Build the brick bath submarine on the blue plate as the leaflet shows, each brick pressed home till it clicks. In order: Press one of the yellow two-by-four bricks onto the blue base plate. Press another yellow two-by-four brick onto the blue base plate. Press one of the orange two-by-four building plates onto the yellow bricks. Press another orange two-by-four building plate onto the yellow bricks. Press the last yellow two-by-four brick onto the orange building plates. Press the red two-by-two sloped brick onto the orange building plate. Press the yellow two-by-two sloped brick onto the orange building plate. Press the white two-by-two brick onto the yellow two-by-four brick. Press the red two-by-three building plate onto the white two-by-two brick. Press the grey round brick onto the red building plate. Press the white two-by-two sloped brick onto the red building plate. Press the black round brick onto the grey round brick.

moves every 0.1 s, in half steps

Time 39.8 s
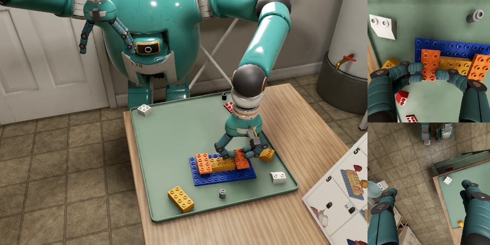C540 R440613472500600500600500497126t500425646i512574647m488574647e366569478 L530657400499600500402499482020t500519627i512483629m488482629e557587469

L500512500t500500501i500501500m500501500
L500506500t500502500i500499500m500499500
L500502500t500503500i500497500m500497500
L500498500t500505501i500496501m500495501
L500494500t500508502i500490501m500490501
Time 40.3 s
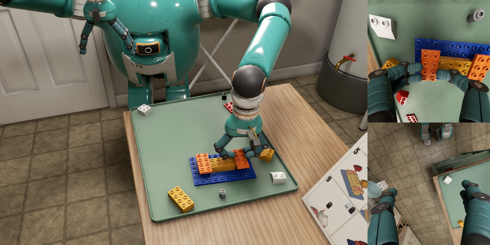C540 R440613471500600500600500497126t500425646i512574647m488574647e366569478 L530657400499600502402499482025t500522628i512481629m488480629e557587468

L499480498t500507502i500490501
L500466500i500493501
L500460500
L500464500m500499501
L500480500
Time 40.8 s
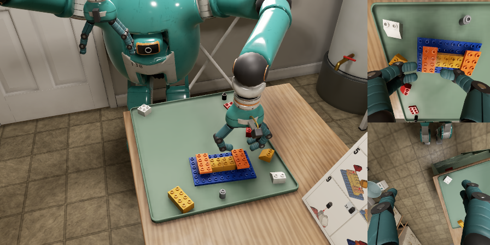C540 R440613471500600500600500497126t500425646i512574647m488574647e366569478 L530648400499600502402499482040t500529630i512472630m488472630e557584469

L500492500
hold
hold
hold
L500502500 B504495496
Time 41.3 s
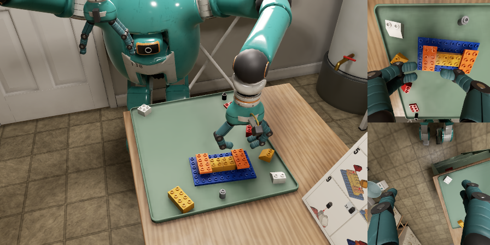C540 R440613471500600500600500497126t500425646i512574647m488574647e366569478 L530647400499600502402499482041t500529630i512472630m488471631e557583469

B511487488
B518479480
B522473475
B524470473
B523472474
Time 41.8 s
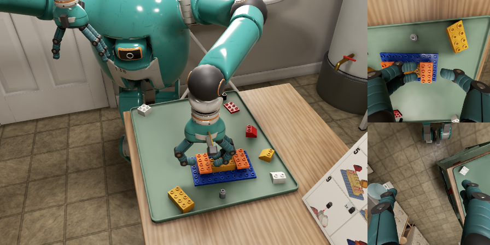C540 R422613464500600500600500490126t500425646i512574647m488574647e349569477 L506648387499600502401499489041t500529630i512472630m488471631e538584454

B520476477
B514484484
B507493492
hold
hold
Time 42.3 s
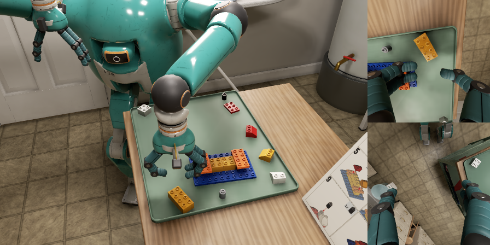C540 R410613460500600500599500485126t500425646i512574647m488574647e337569476 L490647379499600502400499494041t500529630i512472630m488471631e524583444

hold
hold
hold
hold
hold
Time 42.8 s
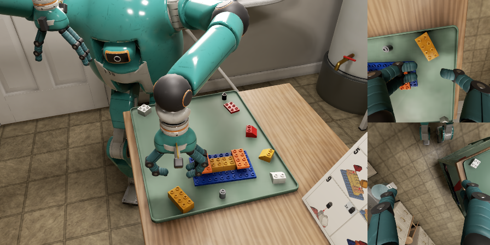C540 R410613460500600500599500485126t500425646i512574647m488574647e337569476 L490647379499600502400499494041t500529630i512472630m488471631e525583444

L501506491500484500500
L503514478499464498500
L504522469499442498500
L506524468497428499500
L504526475497440499500
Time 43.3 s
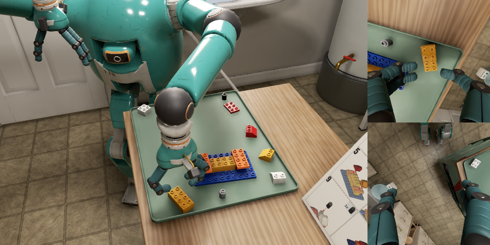C540 R410613460500600500599500485126t500425646i512574647m488574647e337569476 L491651373499600501410500456041t500529630i512472630m488471631e520587441

L502524482497462499500
L501518491499480498500
L501512496
hold
L500502500
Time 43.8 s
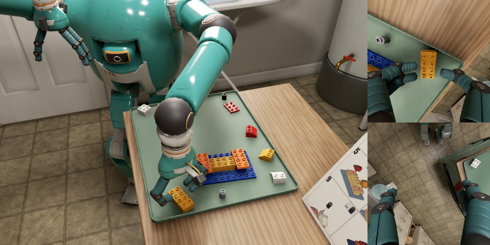C540 R410613460500600500599500485126t500425646i512574647m488574647e337569476 L491656370500600500420500440041t500529630i512472630m488471631e517590440

hold
hold
L503514501499500503500
L503528501
L503532501
L500522500
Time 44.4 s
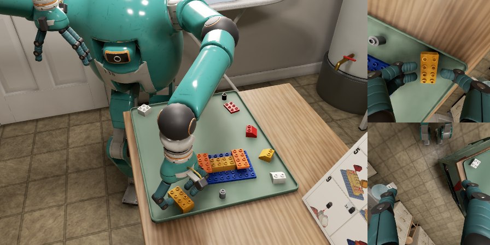C540 R410613460500600500599500485126t500425646i512574647m488574647e337569476 L492660370499600500420499440041t500529630i512472630m488471631e519592440

L500512500
hold
L500500500
hold
Lt500495500i500504500m500505500
L500502500t500487500i500512500m500512500
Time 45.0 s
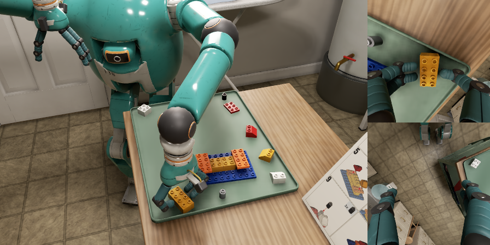C540 R410613460500600500599500485126t500425646i512574647m488574647e337569476 L491662371499600500420499440039t500528630i512473630m488472631e519592440

Lm500512500
Lt500491500i500511500m500511500
L500500500t500499497i500503498m500504497
L500500500t500493493i500507495m500508494
L500498500t500488490i500511492m500512492
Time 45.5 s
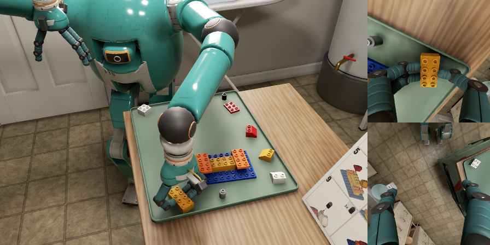C540 R410613460500600500599500485126t500425646i512574647m488574647e337569476 L491662371499600500420499440026t500523629i512479630m488480630e519592440

L500488500t500487492i500510494m500510494
L501478502t500485493i500512495m500513495
L510470509500498500500i500512496
L520462520500488500500
Re498500501 L539456537500458500500e554454532
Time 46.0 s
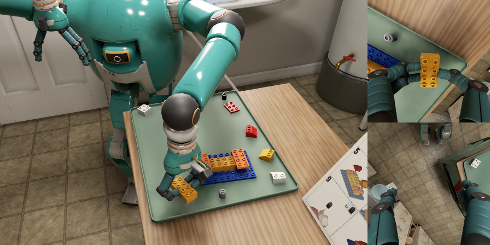C540 R410613460500600500599500485126t500425646i512574647m488574647e337569476 L494655373499600499422499437026t500523629i512480630m488480630e522588442

L553454553500430500500
L563462564502414499500
L567474567502410499500
L567492567502410499500
L563504564502416499500
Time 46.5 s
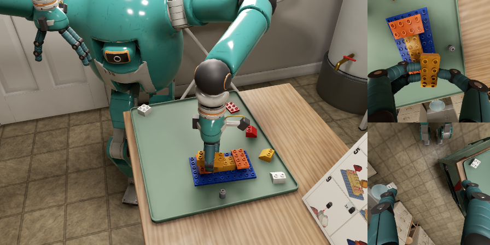C540 R410613460500600500599500485126t500425646i512574647m488574647e337569476 L512648391500600499495499400026t500523629i512480630m488480630e543578456

L547516549502444499500e545494541
L532522531500472500500
L516516515500490500500
L506510504
hold
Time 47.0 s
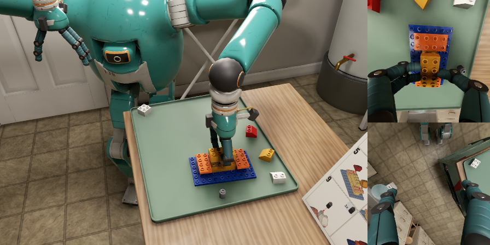C540 R410613460500600500599500485126t500425646i512574647m488574647e337569476 L518651397500600499515499401026t500523629i512480630m488480630e551578463

L500504500
L500502500
hold
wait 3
L500508500
L503516501499500498500
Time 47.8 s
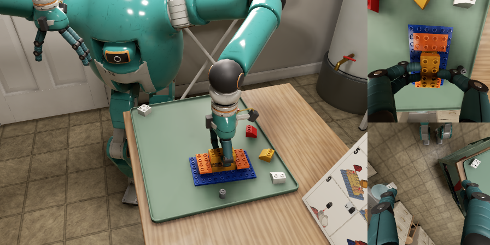C540 R410613460500600500599500485126t500425646i512574647m488574647e337569476 L518652397500600500514500401026t500523629i512480630m488480630e551578463

L503514501
L500508500
L500506500
L500506500
L500504500
